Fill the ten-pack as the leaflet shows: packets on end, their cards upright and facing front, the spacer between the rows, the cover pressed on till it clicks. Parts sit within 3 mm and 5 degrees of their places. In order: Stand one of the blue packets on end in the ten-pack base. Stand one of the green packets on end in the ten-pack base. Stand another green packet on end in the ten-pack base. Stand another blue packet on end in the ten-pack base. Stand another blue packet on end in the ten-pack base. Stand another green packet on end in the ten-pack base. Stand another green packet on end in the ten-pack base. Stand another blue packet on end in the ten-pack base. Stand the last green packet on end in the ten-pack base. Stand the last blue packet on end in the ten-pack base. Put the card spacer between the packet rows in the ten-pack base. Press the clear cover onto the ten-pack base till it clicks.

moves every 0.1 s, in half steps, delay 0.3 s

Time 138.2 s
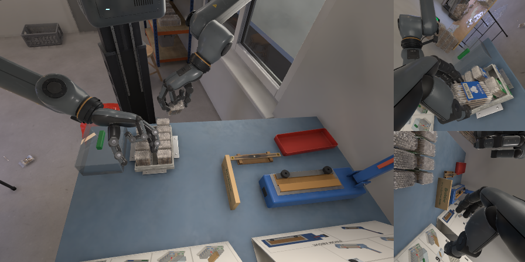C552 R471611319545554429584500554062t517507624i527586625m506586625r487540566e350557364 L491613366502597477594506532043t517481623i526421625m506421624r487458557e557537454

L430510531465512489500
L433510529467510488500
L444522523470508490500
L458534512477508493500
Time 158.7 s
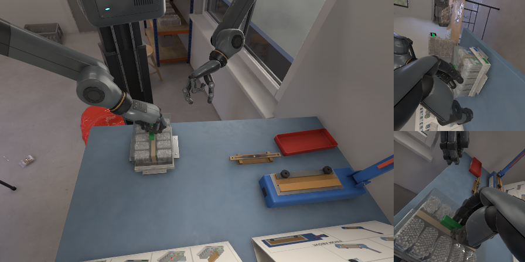C552 R472628354503600503599496513010t517534623i525560625m506560624r486543556e371535350 L512621382508576436599500513052t517487623i527419625m506419624r487460567e560527477

R498506501500498500500
R498508501
R500508500
R500510500
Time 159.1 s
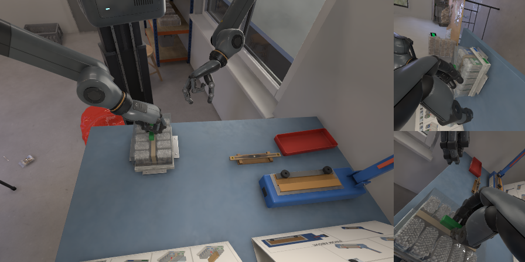C552 R472629354503600503599496514010t517534623i525560625m506560624r486543556e371535350 L512621382508576436599500513052t517487623i527419625m506419624r487460567e560527477

R500510500
R498510501
R498508501
hold
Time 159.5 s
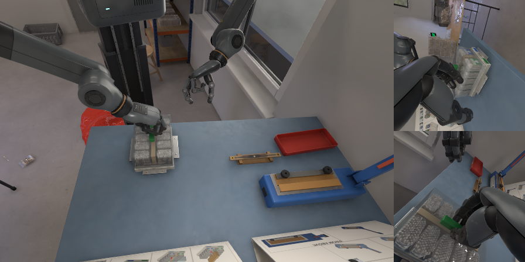C552 R472631354503600503599496514010t517533623i525560625m506560624r486543556e372536350 L512621382508576436599500513052t517487623i527419625m506419624r487460567e560527477

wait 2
R498504501
R500510500
R498514501
R498518501
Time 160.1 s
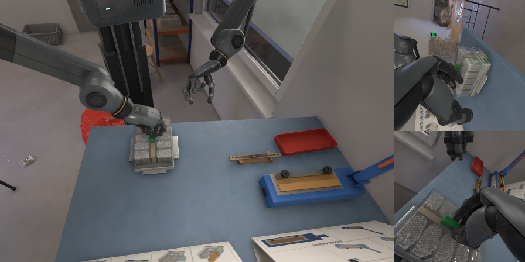C552 R472632354503600503599496514010t517534623i525560625m506560624r486543556e372537350 L513621382508576436599500513052t517487623i527419625m506419624r487460567e560527477

R498520501
R498522501
R497522502t503526489i499486495
R497522502
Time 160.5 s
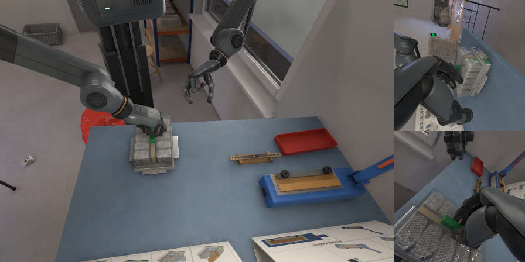C552 R473633354504600503599496514010t517533623i525560625m506560624r486543556e372538350 L512621382508576436599500513052t517487623i527419625m506419624r487460567e560527477

R497524502
hold
hold
hold
R499502498501500502500
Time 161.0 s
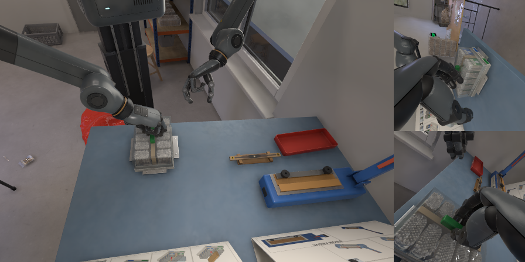C552 R473633354504600502599495514010t516533623i525560624m506560623r486543556e372539350 L512621382508576436599500513052t517487623i527419625m506419624r487460567e560527477

R497502499t503520493i499489496m500492496
Rt501507498i500496499m500497499
Rt500499500i500501500m500500499
R498504501t500499500i500501500m500501500
Rt500498500i500501500m500501500
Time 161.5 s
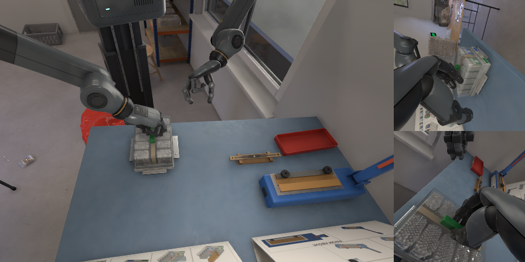C552 R473633354504600503599496514011t517533623i525560625m506560624r486543556e372538350 L513621382508576436599500513052t517487623i527419625m506419624r487460567e560527477

Rt500498500i500502500m500502500
R497502499t500495500i501506500m500505500r500499502
Rt500493500m500506500r500499505
Rt500492501m500504501r500499505
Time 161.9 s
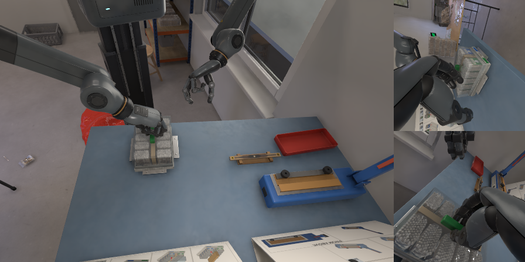C552 R473633354504600503599496514015t516531623i525562625m506562624r486543556e372538350 L513621382508576436599500513052t517487623i527419625m506419624r487460567e560527477

Rt500493501r500499505
R502500499t500492501i500503500m500503501r500499505
R502492499t500487501i501507500m500507500r500499504
R499482498t500491501i500503500m500503500r500499503
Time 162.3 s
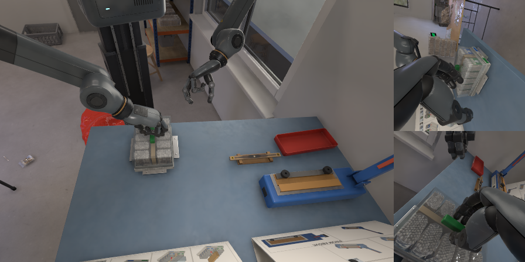C552 R472633354504600503599496514025t517527623i525568625m506568624r487542561e372538350 L513621382508576436599500513052t517487623i527419625m506419624r487460567e560527477

R498466497498500497500t500494500i501506500m500506500
R495454496496500493500t500496500i501507500m500507500
R490450487490500487500t500498500m500507500
R484452482483500480500
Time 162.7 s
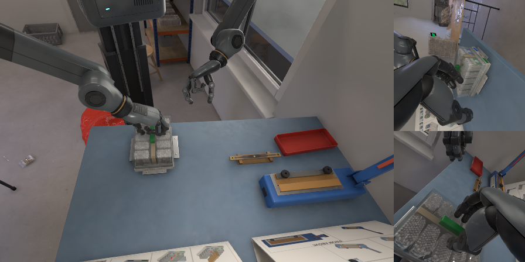C552 R472631353504600503599496514040t517516624i526573625m506573625r487540566e371537350 L512621382508576436599500513052t517487623i527419625m506419624r487460567e560527477

R481456477478500476500
R477462474477500474500
R479466473479500473500
R482470478480500475500
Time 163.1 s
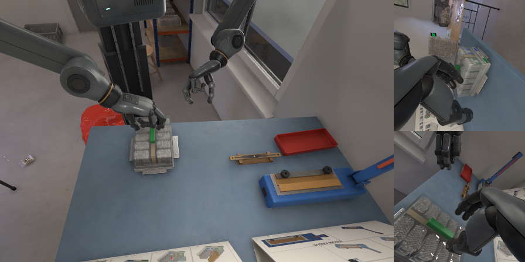C552 R470620350516598493598486515050t517513624i527579625m506580625r487540566e362534354 L513621382508576436599500513052t517487623i527419625m506419624r487460567e560527477

R483472480481498477500
R483474480482498478500
R485476479483500480500
R488482484488500484500
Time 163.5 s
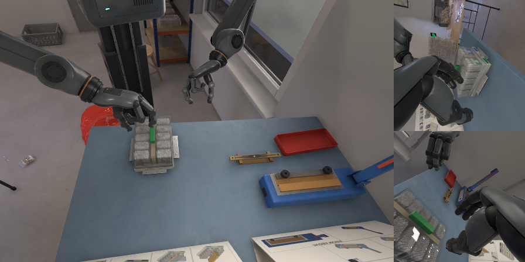C552 R466611343536590475593468519050t517514624i527580625m506580625r487540566e346541365 L512621382508576436599500513052t517487623i527419625m506419624r487460567e560527477

R491490489492500491500
hold
R501500497499502498500
hold
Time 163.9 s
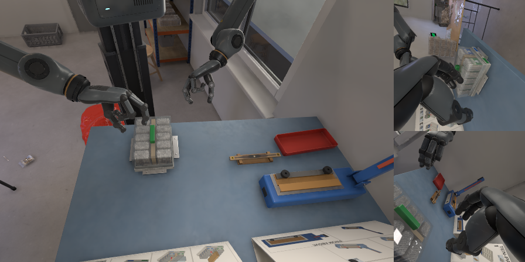C552 R464606340545583468589461523050t517514624i527580625m506580625r487540566e341547370 L512621382508576436599500513052t517487623i527419625m506419624r487460567e560527477

hold
hold
hold
hold
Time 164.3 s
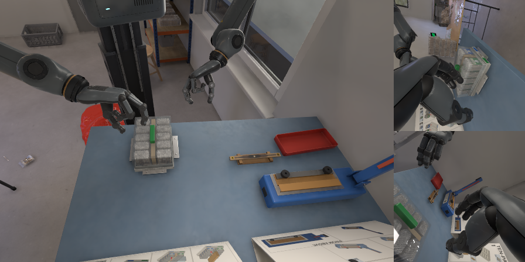C552 R464606339546582466589460523050t517514624i527580625m506580625r487540566e340549372 L512621382508576436599500513052t517487623i527419625m506419624r487460567e560527477

hold
hold
hold
hold
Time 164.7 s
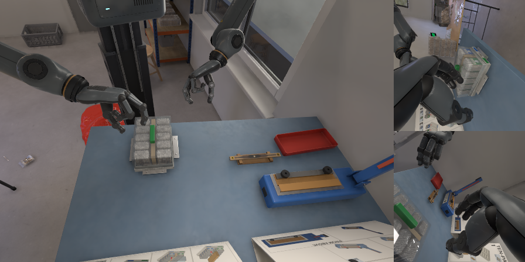C552 R464606339546582466589460523050t517514624i527580625m506580625r487540566e340550372 L512621382508576436599500513052t517487623i527419625m506419624r487460567e560527477

hold
hold
hold
hold
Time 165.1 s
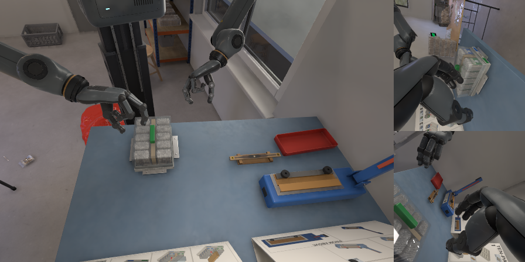C552 R464606339546582466589460523050t517514624i527580625m506580625r487540566e340550372 L512621382508576436599500513052t517487623i527419625m506419624r487460567e560527477

done
